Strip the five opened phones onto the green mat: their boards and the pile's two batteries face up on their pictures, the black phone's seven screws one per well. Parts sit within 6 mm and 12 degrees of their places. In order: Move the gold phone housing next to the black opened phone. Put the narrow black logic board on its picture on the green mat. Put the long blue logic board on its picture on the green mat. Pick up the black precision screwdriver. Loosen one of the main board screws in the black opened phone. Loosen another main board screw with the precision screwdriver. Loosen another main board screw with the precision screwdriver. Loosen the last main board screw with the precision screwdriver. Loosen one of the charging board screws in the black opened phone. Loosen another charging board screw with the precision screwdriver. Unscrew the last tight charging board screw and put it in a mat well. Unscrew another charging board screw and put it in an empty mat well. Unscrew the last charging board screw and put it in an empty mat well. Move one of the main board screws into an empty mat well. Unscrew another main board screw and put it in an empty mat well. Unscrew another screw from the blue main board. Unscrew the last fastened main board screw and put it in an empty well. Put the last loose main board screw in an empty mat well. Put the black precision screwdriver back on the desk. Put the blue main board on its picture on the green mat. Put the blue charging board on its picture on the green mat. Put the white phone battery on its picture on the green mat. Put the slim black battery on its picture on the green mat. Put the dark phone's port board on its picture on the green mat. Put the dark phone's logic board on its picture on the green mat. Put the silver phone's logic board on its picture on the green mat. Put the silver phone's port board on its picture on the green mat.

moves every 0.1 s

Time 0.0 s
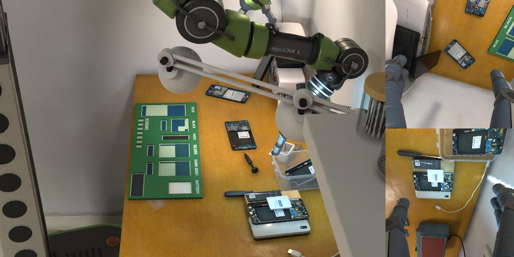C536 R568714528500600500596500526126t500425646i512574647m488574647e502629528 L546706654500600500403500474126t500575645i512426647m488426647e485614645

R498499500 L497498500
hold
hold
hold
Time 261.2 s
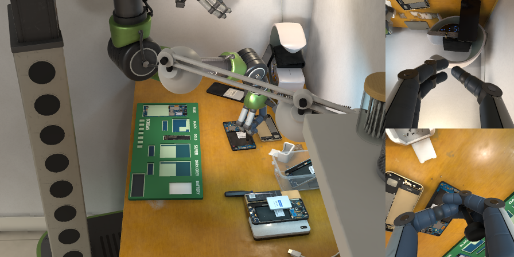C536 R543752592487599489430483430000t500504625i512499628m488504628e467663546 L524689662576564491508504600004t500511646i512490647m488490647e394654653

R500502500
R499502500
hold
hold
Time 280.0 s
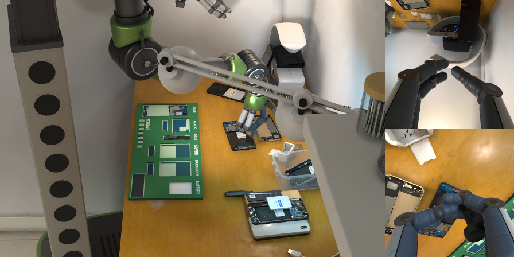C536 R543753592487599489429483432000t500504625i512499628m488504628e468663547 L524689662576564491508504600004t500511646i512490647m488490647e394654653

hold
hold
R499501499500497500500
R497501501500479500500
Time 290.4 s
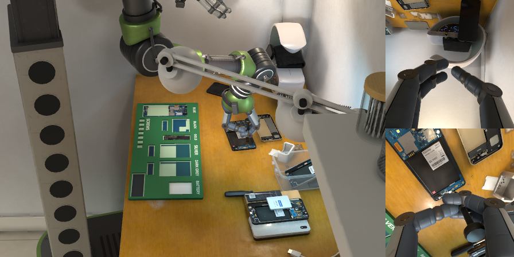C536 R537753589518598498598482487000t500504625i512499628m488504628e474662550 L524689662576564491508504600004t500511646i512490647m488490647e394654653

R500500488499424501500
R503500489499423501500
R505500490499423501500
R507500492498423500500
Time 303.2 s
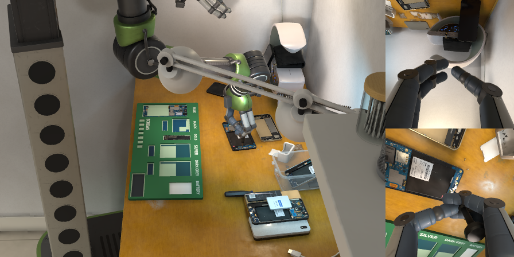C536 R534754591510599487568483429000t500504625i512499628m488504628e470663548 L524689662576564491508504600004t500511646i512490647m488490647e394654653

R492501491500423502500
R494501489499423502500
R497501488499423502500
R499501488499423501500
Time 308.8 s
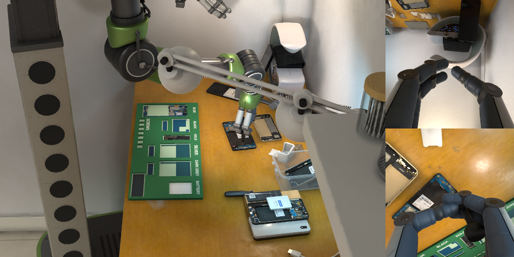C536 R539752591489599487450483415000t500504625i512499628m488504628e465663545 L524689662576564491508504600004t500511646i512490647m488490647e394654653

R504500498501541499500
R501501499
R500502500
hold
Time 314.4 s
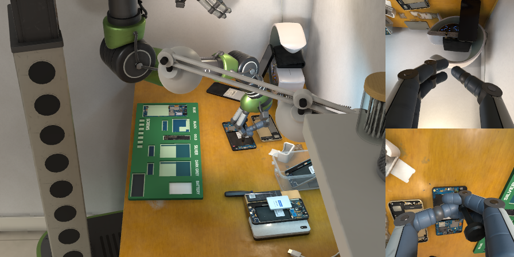C536 R540752590485599498405485472000t500504625i512499628m488504628e463663544 L524689662576564491508504600004t500511646i512490647m488490647e394654653

hold
hold
hold
R500500497500520500500
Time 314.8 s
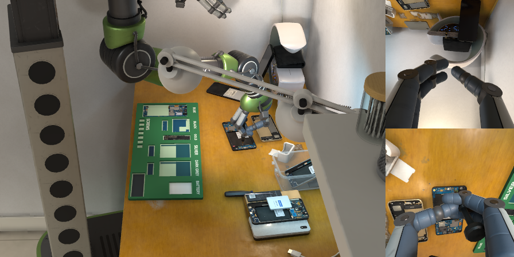C536 R540752590485599498405485472000t500504625i512499628m488504628e463663544 L524689662576564491508504600004t500511646i512490647m488490647e394654653

R500500494500541501500
R499499492500560500500
R498499491500569500500
R496499491499574499500
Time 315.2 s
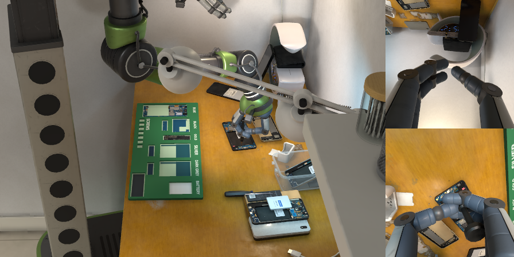C536 R540752587486599509409483537000t500504625i512499628m488504628e464663544 L524689662576564491508504600004t500511646i512490647m488490647e394654653

R495499492499576499500
R493499494499576499500
R492499495500576499500
R490500497500576500500
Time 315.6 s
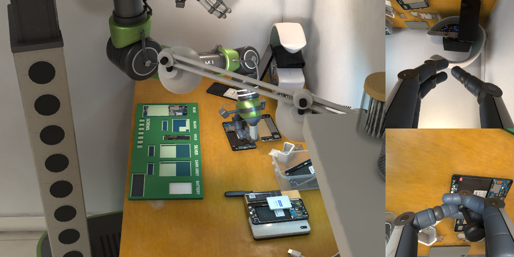C536 R538752585498599516472484595000t500504625i512499628m488504628e467663546 L524689662576564491508504600004t500511646i512490647m488490647e394654653

R490499499500576500500
R490500501500576501500
R491499503500576501500
R492499506500576501500
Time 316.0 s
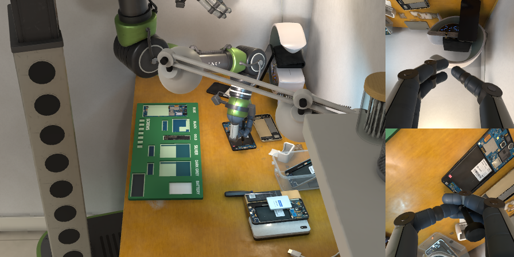C536 R535752586512599512556483581000t500504625i512499628m488504628e471663549 L524689662576564491508504600004t500511646i512490647m488490647e394654653

R493499507500576501500
R495499508500576501500
R497499508500576501500
R499500509500576501500
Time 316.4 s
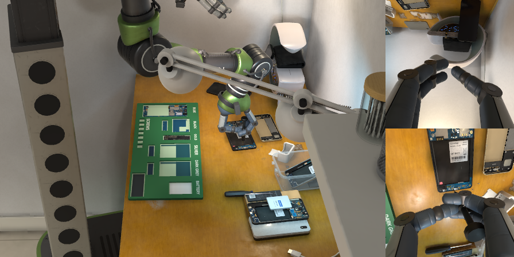C536 R534752589516599499598484507000t500504625i512499628m488504628e473663550 L524689662576564491508504600004t500511646i512490647m488490647e394654653

R501500509500577500500
R502500508500577500500
R504499507501576500500
R506499506501576500500
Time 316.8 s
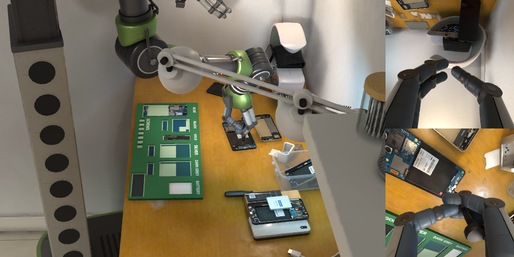C536 R535752591509599486567484428000t500504625i512499628m488504628e471663548 L524689662576564491508504600004t500511646i512490647m488490647e394654653

R508499504501576500500
R508500502501576500500
R509499499501576499500
R508499498500574499500
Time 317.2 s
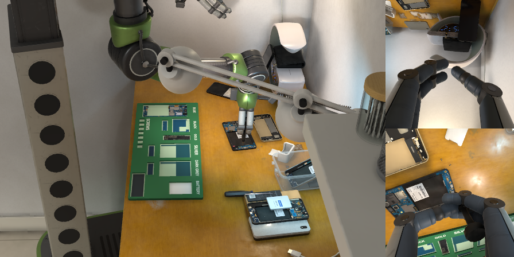C536 R538752592494599484485484402000t500504625i512499628m488504628e467663546 L524689662576564491508504600004t500511646i512490647m488490647e394654653

R507499496500571499500
R506499497501560499500
R503501498501538499500
R501501499501518499500
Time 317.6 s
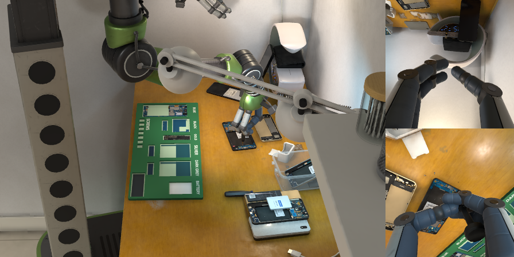C536 R540752591487599491430484430000t500504625i512499628m488504628e464663545 L524689662576564491508504600004t500511646i512490647m488490647e394654653

R500502500
hold
R499501500
hold
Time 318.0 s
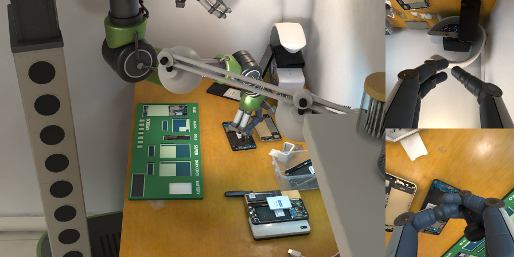C536 R540753591487599491429485432000t500504625i512499628m488504628e464663544 L524689662576564491508504600004t500511646i512490647m488490647e394654653

hold
hold
R499501499
R499502499
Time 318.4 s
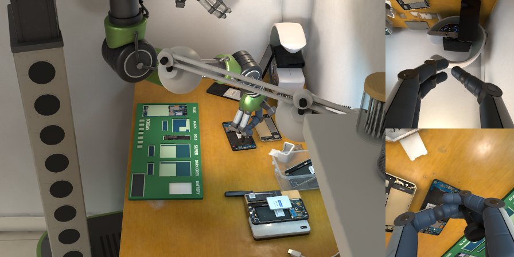C536 R539753591487599491429485431000t500504625i512499628m488504628e464663544 L524689662576564491508504600004t500511646i512490647m488490647e394654653

R500503500
R500502500
hold
hold
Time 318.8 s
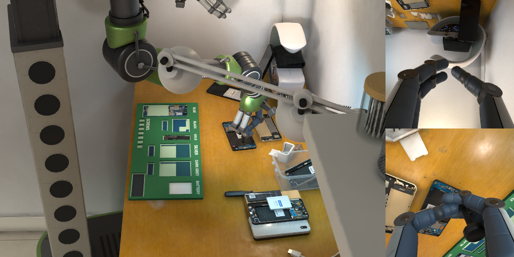C536 R540753591487599491429485431000t500504625i512499628m488504628e465663545 L524689662576564491508504600004t500511646i512490647m488490647e394654653

hold
hold
hold
hold
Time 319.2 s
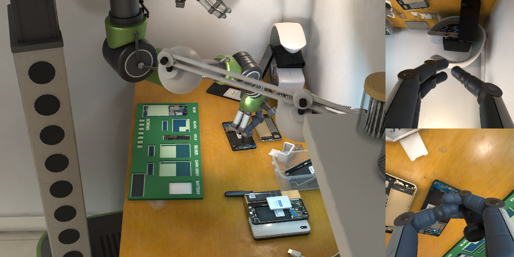C536 R540753591487599491429485431000t500504625i512499628m488504628e465663545 L524689662576564491508504600004t500511646i512490647m488490647e394654653

hold
hold
hold
hold
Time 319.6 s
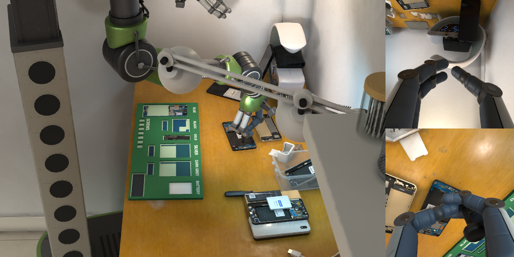C536 R540753591487599491429485431000t500504625i512499628m488504628e465663545 L524689662576564491508504600004t500511646i512490647m488490647e394654653

R497501502500479500500
R495501504499459500500
R492501505500440500500
R490501504500431500500
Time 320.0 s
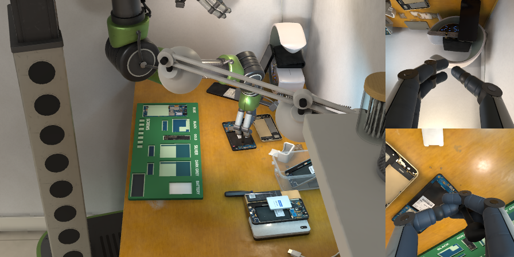C536 R538753592492599485467483407000t500504625i512499628m488504628e466663546 L524689662576564491508504600004t500511646i512490647m488490647e394654653

R489501502501425500500
R488500500501423501500
R488500498501423501500
R489500495501423501500
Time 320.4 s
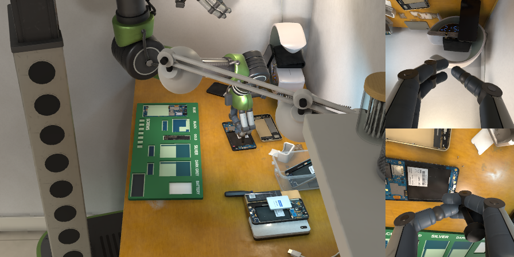C536 R535753592507599485551483416000t500504625i512499628m488504628e469663547 L524689662576564491508504600004t500511646i512490647m488490647e394654653

R490501493500423501500
R492500491500423502500
R494500490499424502500
R497500489499424501500
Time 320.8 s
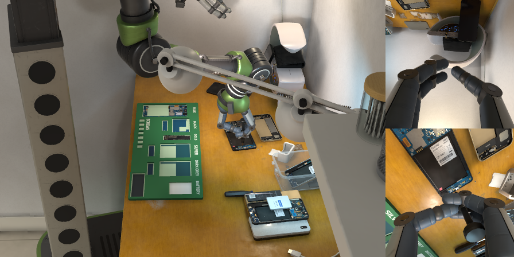C536 R533753589516599496598484487000t500504625i512499628m488504628e472663549 L524689662576564491508504600004t500511646i512490647m488490647e394654653

R500501488499424501500
R502501489499424501500
R504500489499424501500
R506500491499424501500
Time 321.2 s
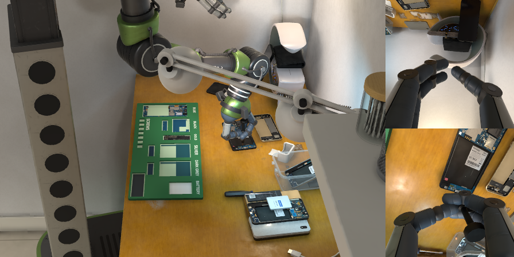C536 R534753586513599510571484568000t500504625i512499628m488504628e472663550 L524689662576564491508504600004t500511646i512490647m488490647e394654653

R508500493499424500500
R510501495499424500500
R510501497499423500500
R510500500499423500500
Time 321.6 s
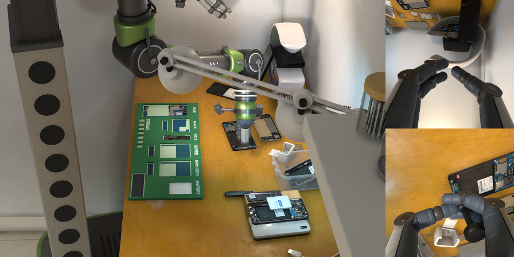C536 R537753585500599516492484598000t500504625i512499628m488504628e470663548 L524689662576564491508504600004t500511646i512490647m488490647e394654653

R509500502500423499500
R509501505500424499500
R508501507500424499500
R506501508500424499500
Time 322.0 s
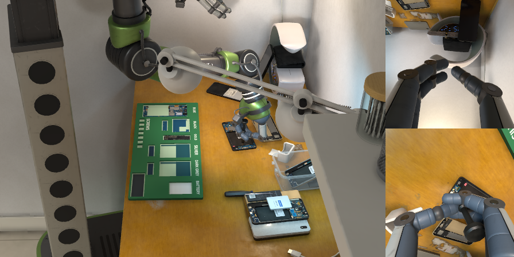C536 R540753586487599510418484555000t500504625i512499628m488504628e467663546 L524689662576564491508504600004t500511646i512490647m488490647e394654653

R504500509501427499500
R502500510501431499500
R501500509501440499500
R499500506501460498500
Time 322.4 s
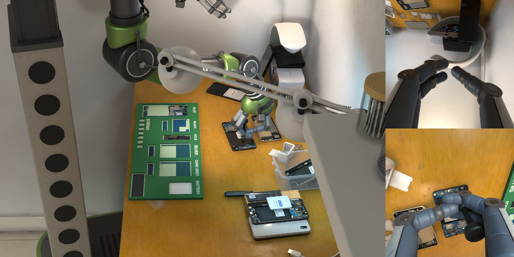C536 R541753589483599499403483481000t500504625i512499628m488504628e465663545 L524689662576564491508504600004t500511646i512490647m488490647e394654653

R498500502501480499500
R498499500
R499497499
R499495500
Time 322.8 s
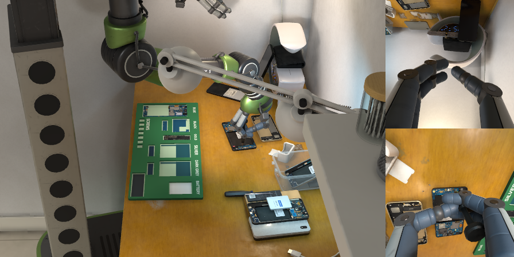C536 R540753589484599497406484471000t500504625i512499628m488504628e464663544 L524689662576564491508504600004t500511646i512490647m488490647e394654653

R499495500
R499496500
hold
hold
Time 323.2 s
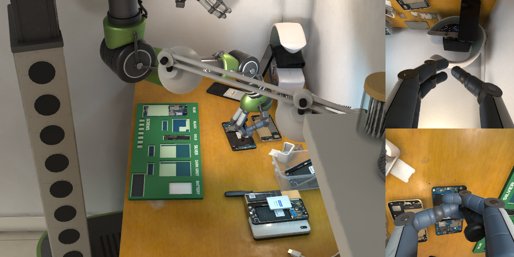C536 R540752589484599498405484471000t500504625i512499628m488504628e463663544 L524689662576564491508504600004t500511646i512490647m488490647e394654653

hold
R500499497500521500500
R500499494500541500500
R499499492500560500500
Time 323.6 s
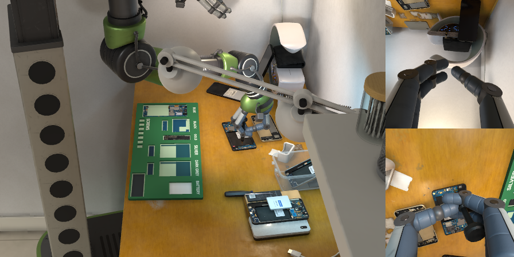C536 R540752588484599502401484498000t500504625i512499628m488504628e463663544 L524689662576564491508504600004t500511646i512490647m488490647e394654653

R498499491500569499500
R496500491500574499500
R495499492499576499500
R493499494499576499500
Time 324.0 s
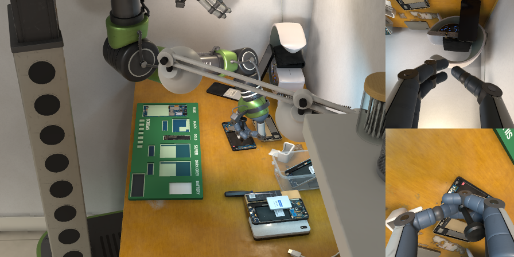C536 R539752586491599514434484573000t500504625i512499628m488504628e465663545 L524689662576564491508504600004t500511646i512490647m488490647e394654653

R492499496499576500500
R490500497500576500500
R490500499500576500500
R490500501500577501500
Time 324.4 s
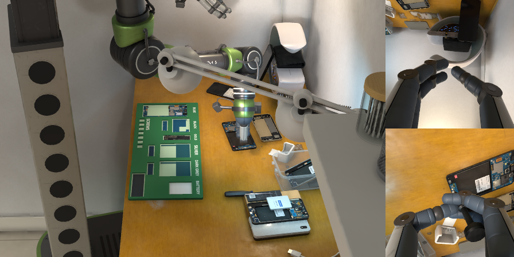C536 R536752585506599516515484597000t500504625i512499628m488504628e469663548 L524689662576564491508504600004t500511646i512490647m488490647e394654653

R491499503500576501500
R492499505500576501500
R493499507500576501500
R495499508500576501500
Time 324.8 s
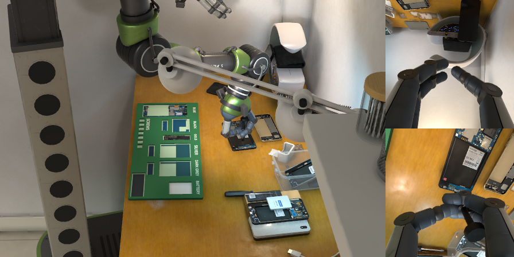C536 R534752587515599506586484549000t500504625i512499628m488504628e472663549 L524689662576564491508504600004t500511646i512490647m488490647e394654653

R497499509500576501500
R499500509500576501500
R501500509500576500500
R502500508500577500500
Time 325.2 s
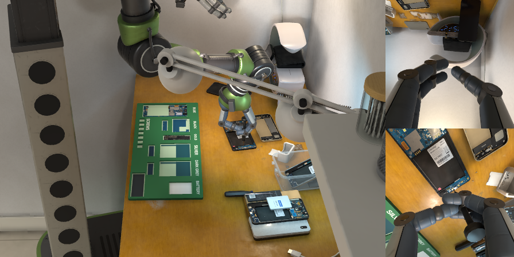C536 R534752590514599491592484464000t500504625i512499628m488504628e473663549 L525689662576564491508504600004t500511646i512490647m488490647e394654653

R504499507501576500500
R506499506501576500500
R508499504501576500500
R508499501501576500500
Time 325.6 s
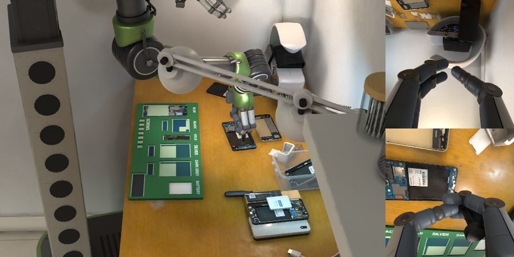C536 R536752592502599484529484406000t500504625i512499628m488504628e469663547 L524689662576564491508504600004t500511646i512490647m488490647e394654653

R509499500500576499500
R508499498500574499500
R507499497500571499500
R506499497501560499500
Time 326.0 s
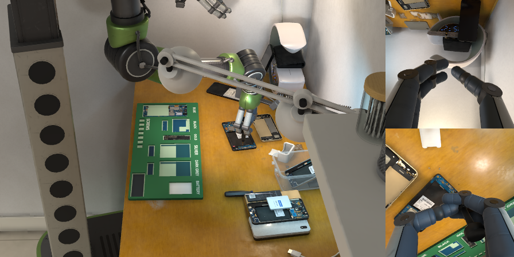C536 R539752591489599487447483417000t500504625i512499628m488504628e465663545 L524689662576564491508504600004t500511646i512490647m488490647e394654653

R503501498501539499500
hold
R500502500
hold
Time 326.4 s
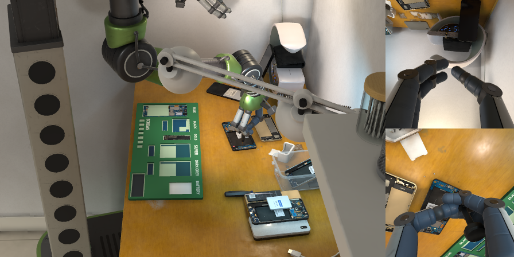C536 R540752591487599491429484432000t500504625i512499628m488504628e464663545 L524689662576564491508504600004t500511646i512490647m488490647e394654653

R499501500
hold
hold
R500500499
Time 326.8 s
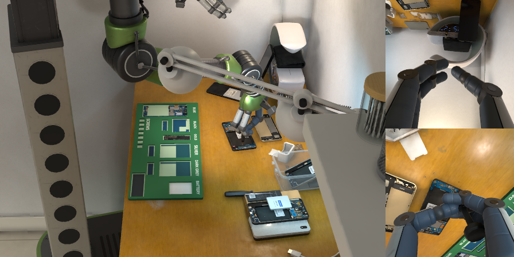C536 R540753591487599491429484432000t500504625i512499628m488504628e464663545 L524689662576564491508504600004t500511646i512490647m488490647e394654653

R500501499
R500502499
R499503499
hold
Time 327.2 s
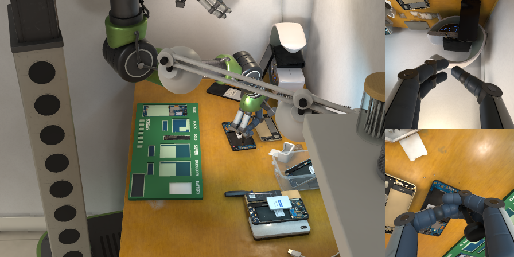C536 R540753591487599491429484432000t500504625i512499628m488504628e465663545 L524689662576564491508504600004t500511646i512490647m488490647e394654653

hold
hold
hold
hold
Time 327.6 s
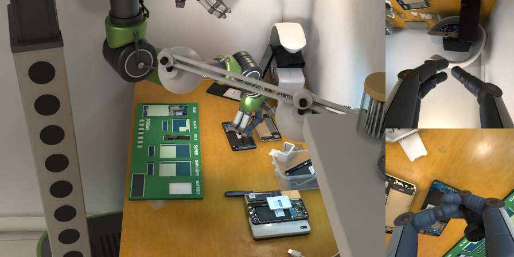C536 R540753591487599491429484432000t500504625i512499628m488504628e465663545 L524689662576564491508504600004t500511646i512490647m488490647e394654653

hold
hold
hold
hold
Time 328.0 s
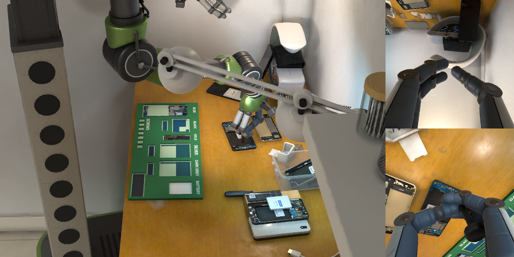C536 R540753591487599491429484432000t500504625i512499628m488504628e465663545 L524689662576564491508504600004t500511646i512490647m488490647e394654653

hold
R499501500500497500500
R497501502500479500500
R495501504500459500500
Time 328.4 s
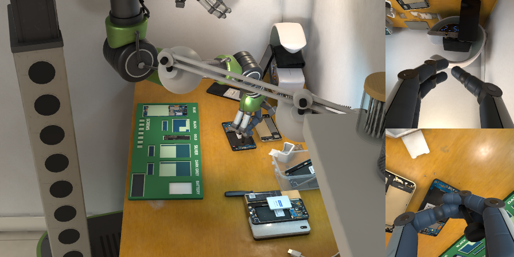C536 R539753591488599489437484424000t500504625i512499628m488504628e465663545 L524689662576564491508504600004t500511646i512490647m488490647e394654653

R493501505500441500500
R490500504501431500500
R489500503501426500500
R488501501501424501500
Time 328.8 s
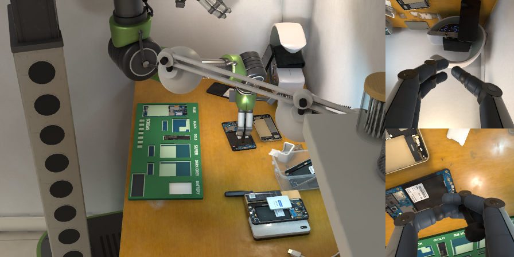C536 R537753592500599483509483402000t500504625i512499628m488504628e467663546 L524689662576564491508504600004t500511646i512490647m488490647e394654653

R489501498501423501500
R489500495501423501500
R490500492501423501500
R491500491500423502500
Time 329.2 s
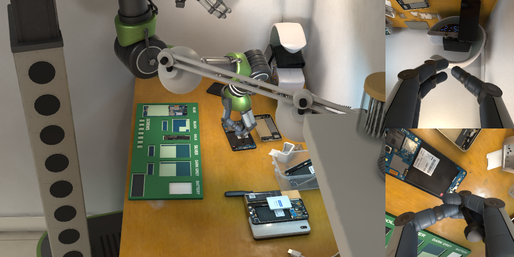C536 R534753590513599490582483446000t500504625i512499628m488504628e471663548 L524689662576564491508504600004t500511646i512490647m488490647e394654653

R494500490499423502500
R496501489499423501500
R499501488499423501500
R501500489499424501500
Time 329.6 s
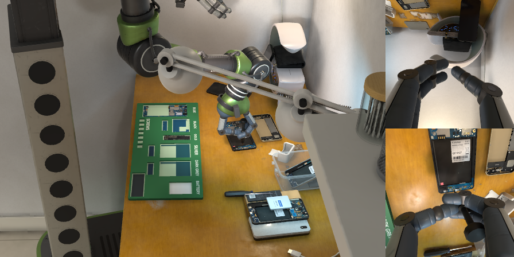C536 R533753587517599503594483531000t500504625i512499628m488504628e472663549 L524689662576564491508504600004t500511646i512490647m488490647e394654653

R504500489499424501500
R506500491499424501500
R508501492499423500500
R509501494499423500500
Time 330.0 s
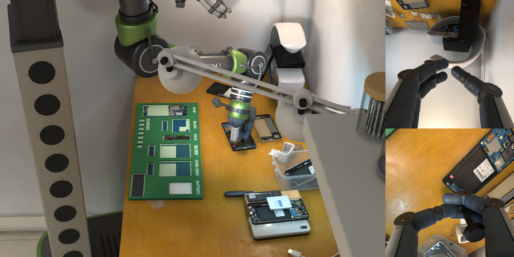C536 R536753585508599515535483592000t500504625i512499628m488504628e471663549 L524689662576564491508504600004t500511646i512490647m488490647e394654653

R510500497499423500500
R510500500499424499500
R510500502499424499500
R510501504500424499500
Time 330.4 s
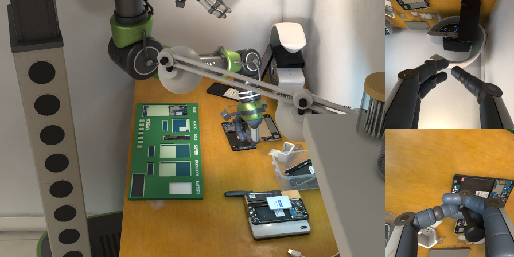C536 R539753585493599515450484585000t500504625i512499628m488504628e468663547 L524689662576564491508504600004t500511646i512490647m488490647e394654653

R508501507500423499500
R506501509500423499500
R504500510500427498500
R502500510501432498500
